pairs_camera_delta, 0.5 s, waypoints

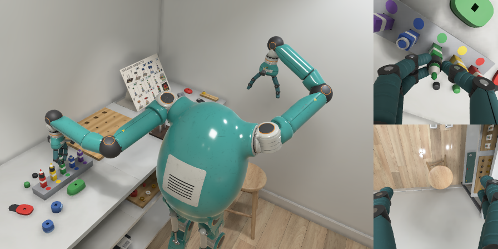R 379 -168 1539, -10 83 55, -85 -36 39, 126, tips 0 -75 146, 12 74 147, -12 74 147. L -595 166 1472, -10 83 55, -5 55 -84, 14, tips 0 16 145, 12 -14 146, -12 -15 146. Base. Camera 1896, 9 -83 -55

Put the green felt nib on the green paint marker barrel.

R: position x=+0 y=-1 z=+0 rotation rx=+0.0 ry=+0.0 rz=+0.0 | L: position x=-2 y=+1 z=+2 rotation rx=-5.7 ry=+56.8 rz=+37.2 grip=-14 thumb thumb_x=+0 thumb_y=-13 thumb_z=-5 index index_x=+0 index_y=+10 index_z=-4 middle middle_x=+0 middle_y=+11 middle_z=-4 | base forward=+0 left=+0 turn_left=+0.0
